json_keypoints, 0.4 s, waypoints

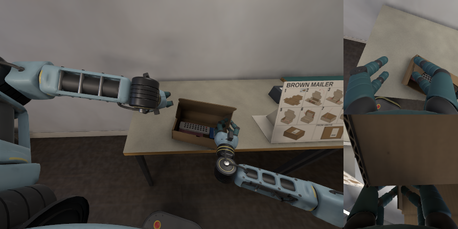R 538 -131 119, 100 -8 -6, 8 99 7, 0, tips 19 -11 130, 19 3 129, -19 6 130, -19 -8 130. L 492 173 213, 67 13 -73, 41 -89 21, 51, tips 19 34 131, 19 -34 131, -19 -35 131, -19 34 131. Base. Camera 130 20 552, 67 18 -72, 25 -97 0
{"right": {"points": [419.0, -121.1, 126.0, 537.6, -140.6, 118.6, 539.3, -120.7, 120.0], "thumb": [18.6, -10.5, 129.8], "index": [18.6, 3.0, 128.5], "middle": [-18.6, 5.8, 130.0], "ring": [-18.6, -7.5, 130.3]}, "left": {"points": [412.1, 157.3, 300.5, 507.0, 141.5, 220.4, 478.0, 204.7, 205.2], "thumb": [18.5, 33.8, 130.7], "index": [18.6, -33.6, 130.7], "middle": [-18.6, -34.7, 130.7], "ring": [-18.6, 33.7, 130.8]}, "base": [0.0, 0.0, 0.000]}

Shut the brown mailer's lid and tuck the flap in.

{"right": {"points": [421.1, -120.7, 125.1, 539.6, -140.7, 117.6, 541.3, -120.9, 118.9], "thumb": [18.6, 0.7, 125.2], "index": [18.6, -15.9, 116.6], "middle": [-18.6, -12.6, 119.4], "ring": [-18.6, 16.0, 116.6]}, "left": {"points": [460.5, 149.1, 379.2, 540.7, 147.6, 283.1, 482.5, 182.6, 260.6], "thumb": [18.5, 33.3, 130.7], "index": [18.6, -33.9, 130.7], "middle": [-18.6, -34.5, 130.6], "ring": [-18.6, 33.5, 130.7]}, "base": [0.1, -0.3, 0.000]}
